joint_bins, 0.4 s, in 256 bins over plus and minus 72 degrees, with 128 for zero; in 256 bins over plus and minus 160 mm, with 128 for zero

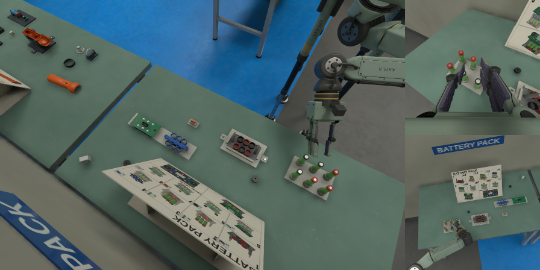R joints -60 107 83 131 126 95 -101, 749 48 136, 70 40 -59, 50 -87 0, 33. Torso joints 580. Base. Camera 1145 -117 757, -37 -25 -90, -52 85 -3

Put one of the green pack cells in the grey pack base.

134 126 134 128 132 130 122 71 128 128 128 128
